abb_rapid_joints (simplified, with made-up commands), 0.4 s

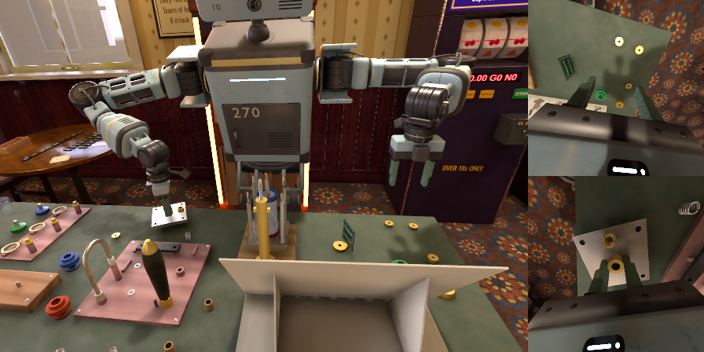R joints 97 71 -115 133 -120 67 -45, 297 -309 806, -1 0 -100, 91 41 0, 26. L joints 117 89 -100 126 88 -87 38, 345 420 962, 0 0 -100, 0 100 0, 70. Torso joints 454. Base. Camera 1042 137 1346, -87 -13 -47, -12 99 -5
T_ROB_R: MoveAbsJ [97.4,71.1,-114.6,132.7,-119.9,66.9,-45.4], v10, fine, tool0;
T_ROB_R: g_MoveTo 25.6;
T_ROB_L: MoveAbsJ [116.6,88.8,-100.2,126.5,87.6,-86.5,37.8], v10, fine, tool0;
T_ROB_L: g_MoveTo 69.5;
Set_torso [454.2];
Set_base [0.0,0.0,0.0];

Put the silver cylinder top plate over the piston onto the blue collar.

T_ROB_R: MoveAbsJ [106.3,63.5,-109.6,133.4,-107.7,74.5,-50.8], v300, fine, tool0;
T_ROB_R: g_MoveTo 0.1;
T_ROB_L: MoveAbsJ [116.5,88.8,-100.2,126.4,87.6,-86.4,37.8], v10, fine, tool0;
